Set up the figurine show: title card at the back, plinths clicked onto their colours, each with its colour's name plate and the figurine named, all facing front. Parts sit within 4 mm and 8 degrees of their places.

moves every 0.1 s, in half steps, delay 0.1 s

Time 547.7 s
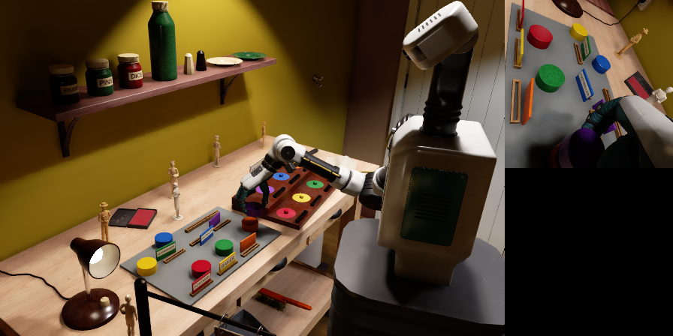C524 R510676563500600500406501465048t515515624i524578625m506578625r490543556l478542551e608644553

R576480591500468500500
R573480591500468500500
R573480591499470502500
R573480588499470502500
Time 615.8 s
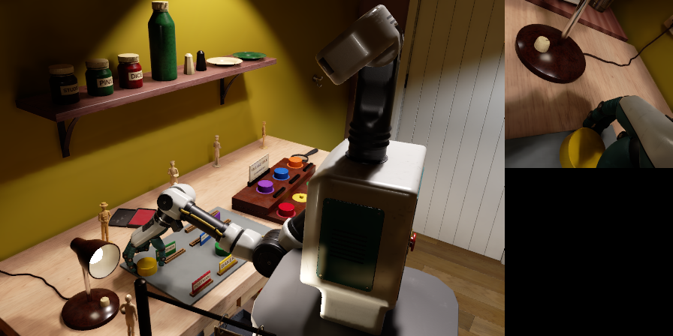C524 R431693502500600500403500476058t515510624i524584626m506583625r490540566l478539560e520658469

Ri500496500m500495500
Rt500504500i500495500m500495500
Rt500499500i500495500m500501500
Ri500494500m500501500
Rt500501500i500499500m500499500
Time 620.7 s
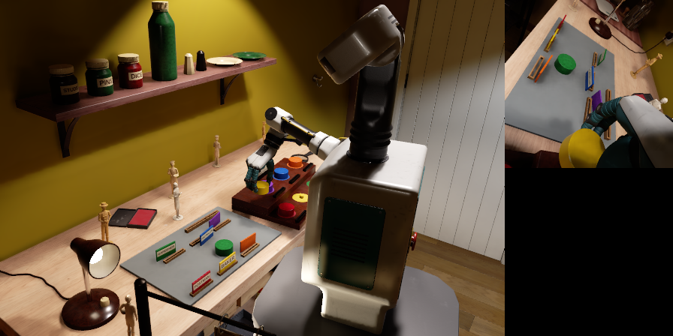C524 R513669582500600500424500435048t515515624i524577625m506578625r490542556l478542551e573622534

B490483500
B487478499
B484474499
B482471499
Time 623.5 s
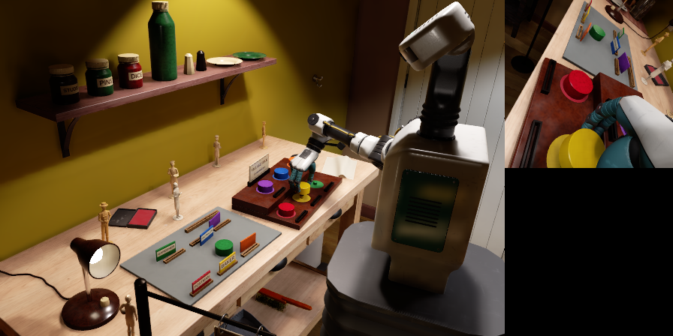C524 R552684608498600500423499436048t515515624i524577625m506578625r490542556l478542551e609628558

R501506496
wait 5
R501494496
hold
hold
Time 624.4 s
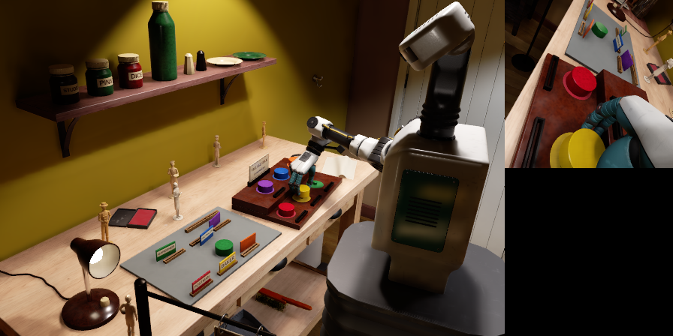C524 R552685608499600501423500436048t515515624i524577625m506578625r490542556l478542551e609629558

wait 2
R498500496
R498504496498500499500
R498506496
R501506496
R501506496
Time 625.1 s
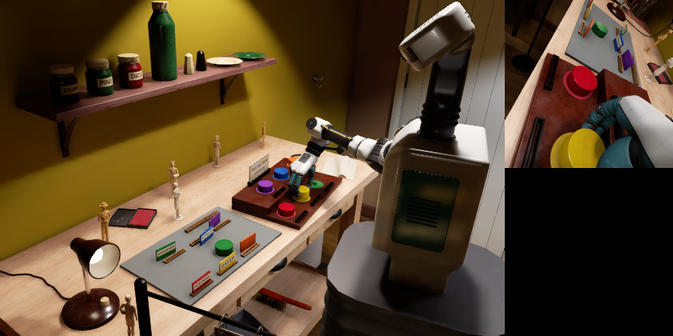C524 R552687608499600500423499436048t515515624i524577625m506578625r490542556l478542551e607630557

R501508496
R501510496
R501508496
R501508496
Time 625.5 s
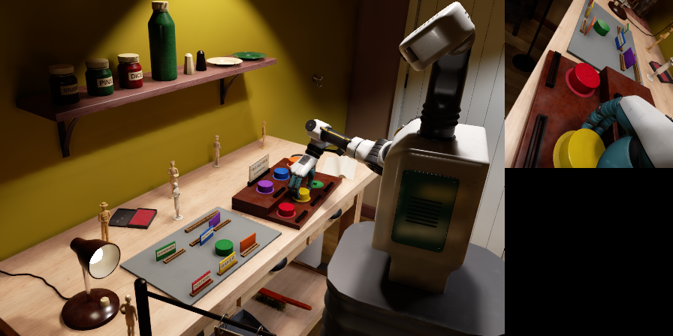C524 R552689608499600500423499436048t515515624i524577625m506578625r490542556l478542551e606630557

R501510496
R501514496
R501518496
R501522496
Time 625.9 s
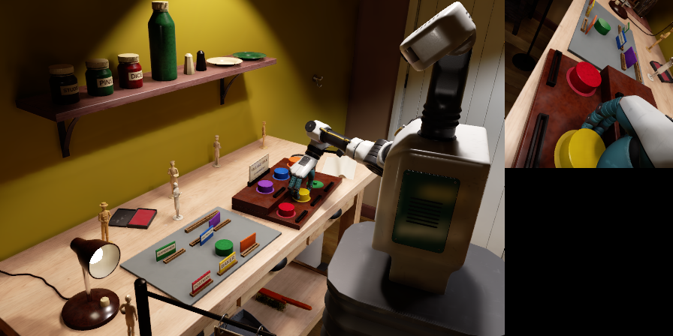C524 R552689608499600501423500436048t515515624i524577625m506578625r490542556l478542551e605631557

R501524496
R501528496
R501532496
R501536496
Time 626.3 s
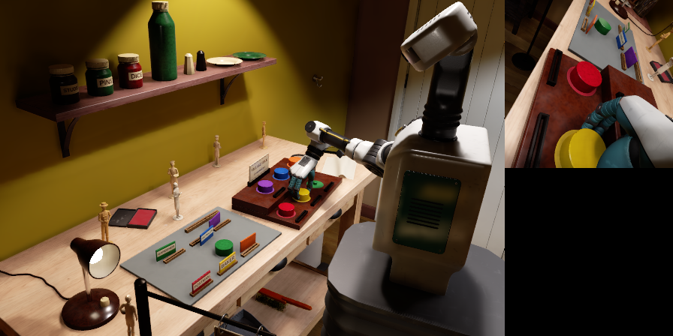C524 R552690608498600501423499436048t515514624i524576625m506577624r490542556l478542551e603631557

R501536496
hold
R498500499500500500500
hold
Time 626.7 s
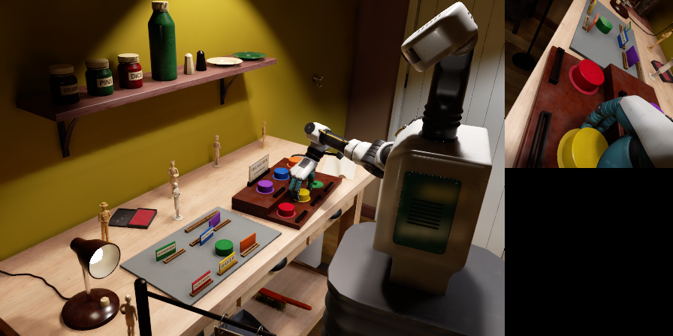C524 R552691608498600501424499435047t515515624i525576625m506577624r490542556l478542551e603631556

hold
hold
hold
hold
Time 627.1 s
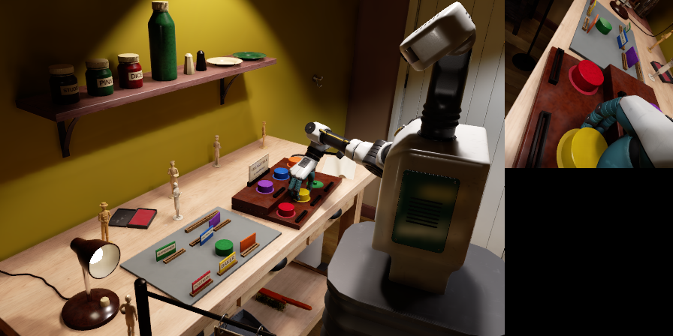C524 R552691608498600501424499435047t516515624i525576625m506577624r490542556l478542551e604631556

R501496496500502497500
R501488496
hold
hold
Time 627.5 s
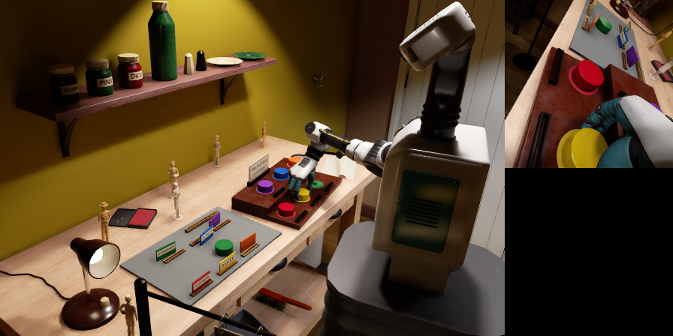C524 R552691608499600500423500436047t515515624i525576625m505577624r490542556l478542551e605631556

hold
R501494493
hold
R501494496500500500500
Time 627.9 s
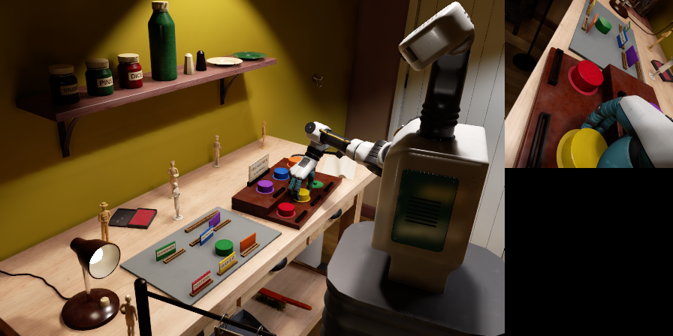C524 R552691608499600500423500436047t515514624i525575625m505577624r490542556l478542551e606631556

R501494496
Rt501520497i499491499m500491498
Rt500503500i500498500m500498500
Rt500498500i500502500m500502500
Rt500497500i500504500m500504500
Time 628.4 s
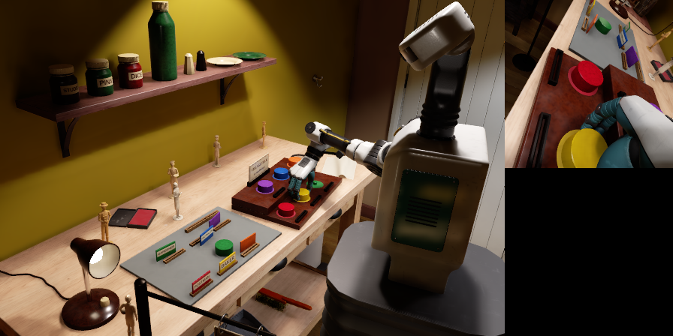C524 R552690608499600500423499436049t515513624i525576626m505578625r490542556l478542551e605631556

Rt500493500i500509500m500508500r500499502l500499501
Rt500491500i499511500m500510501r500497503
Rt500494500i499508500m501506501r500499506l500499504
Rt500499500i499503500r500499504l501497505
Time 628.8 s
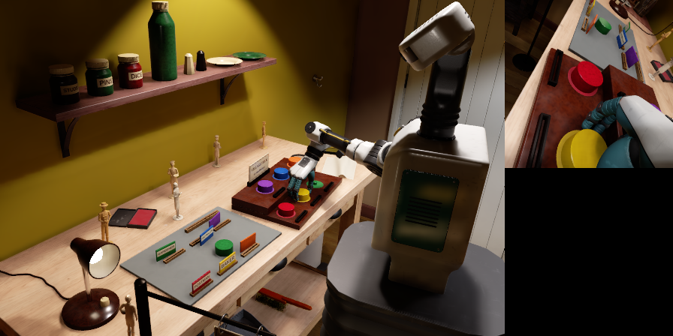C524 R552690608499600500423499436067t515505624i524586626m505587625r490540558l478541552e605631556

Rr500500503l501498506
Rr500501504l500500503
Rl500501503
Rr500500502l500500502
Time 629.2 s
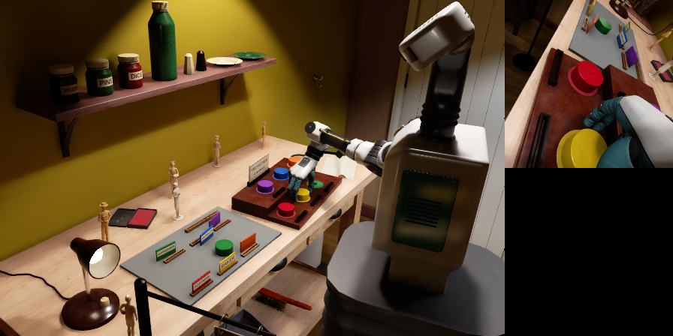C524 R552690608499600500423500436067t515505624i524588626m506588626r490540564l478539557e605631556

R501490496r500500502
R500476497r500499501
R496460492
R483448476
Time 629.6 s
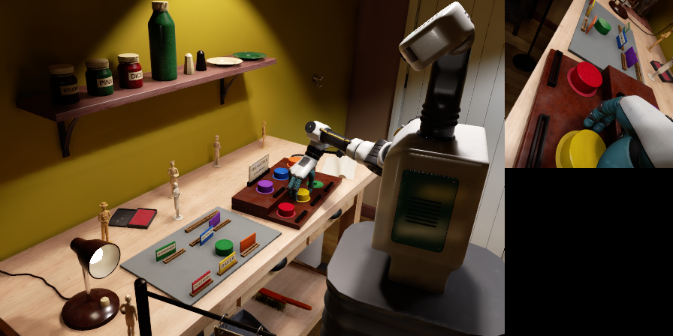C524 R552688608499600500423500436067t515505624i524588626m506588626r490540566l478539559e607630557

R466450453
R448460431500498500500
R433476414
R427486409500498500500
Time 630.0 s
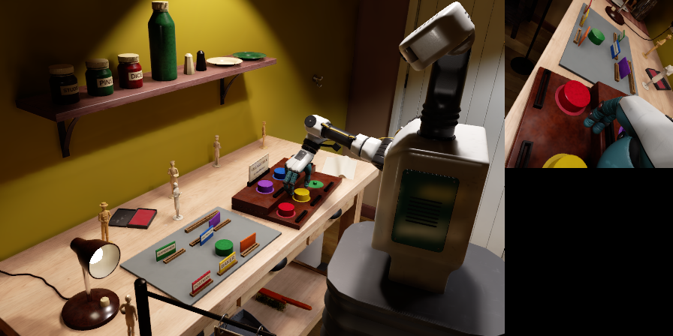C524 R544680599500600500424500435067t515505624i524588626m506588626r490540566l478539559e612631556

R427492409500498500500
R427494412
R428494410499498502500
R427494409499496502500
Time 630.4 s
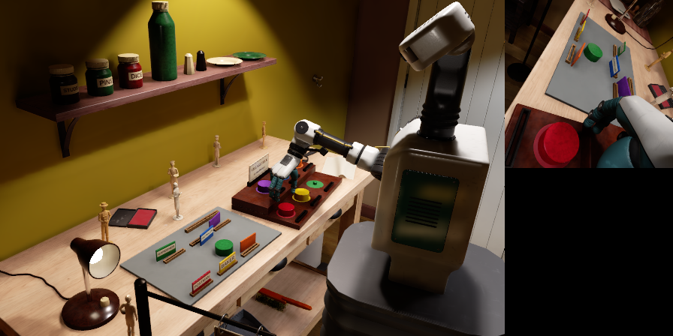C524 R530679582500600501425500434067t515505624i524588626m506588626r490540566l478539559e608639551

R427492409
R427492409500498500500
R427494409500498500500
R427494409
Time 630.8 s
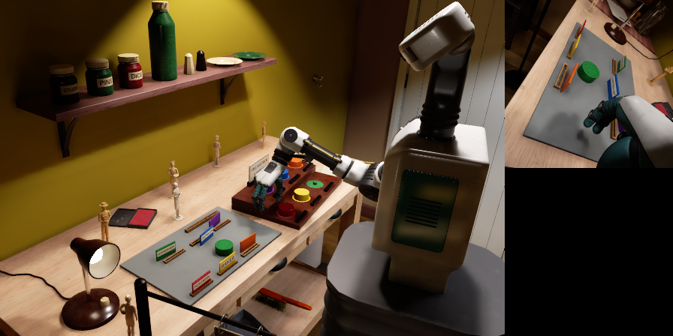C524 R516678565499600500426500433067t515505624i524588626m506588626r490540566l478539559e595650541

R427494409500498500500
R427492409
R427494409500496500500
R429494409
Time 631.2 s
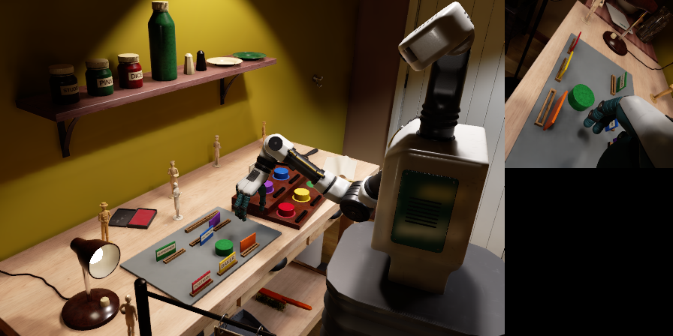C524 R502678548499600500427500432067t515505624i524588626m506588626r490540566l478539559e578657525

R431494413
R438492421501498498500
R448492434
R463494450
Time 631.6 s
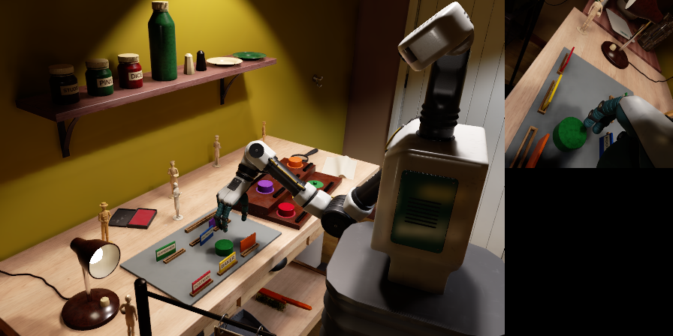C524 R489677532500600500428500431067t515505624i524588626m506588626r490540566l478539559e564657510

R478496467
R490496484
hold
hold
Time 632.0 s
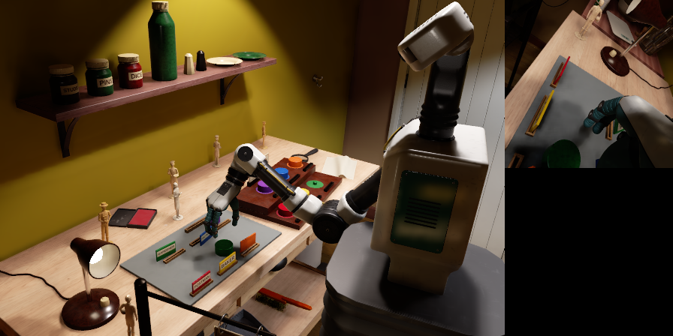C524 R484677527500600500428500430067t515505624i524588626m506588626r490540566l478539559e561657506

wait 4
R501498498
hold
hold
hold
R501518496
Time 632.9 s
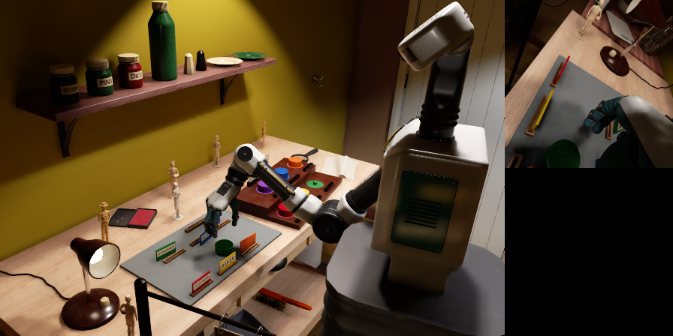C524 R484677527500600500428500430067t515505624i524588626m506588626r490540566l478539559e561657506

R502542494
R502564494500498500500
R501570496
R502558497
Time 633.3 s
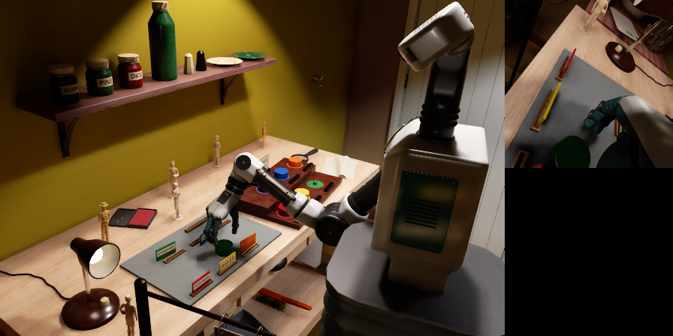C524 R484688526500600500429500430067t515505624i524588626m506588626r490540566l478539559e563659505

R502536497500500503500
R501514498
hold
hold
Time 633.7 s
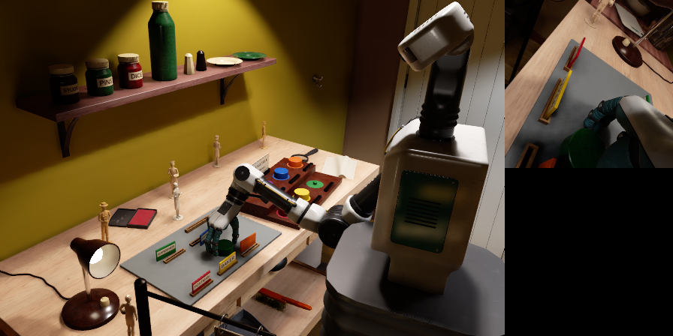C524 R484693526499600500429499430067t515505624i524588626m506588626r490540566l478539559e565660504

hold
Rt500504500i500496500m500495500
hold
Rt500504500i500496500m500495500
Rt500504500i500496500m500495500
Rt500504500i500496500m500495500
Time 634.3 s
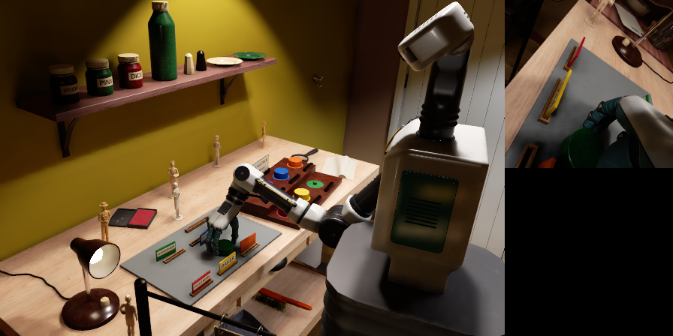C524 R484693526499600500429499430059t515509625i524583626m506582626r490540566l478539559e565660504

Rt500504500i500495500m500495500
Rt500504500i500495500m500494500
Rt500499500i500495500m500500499
Rt501500500i500499500m500499500
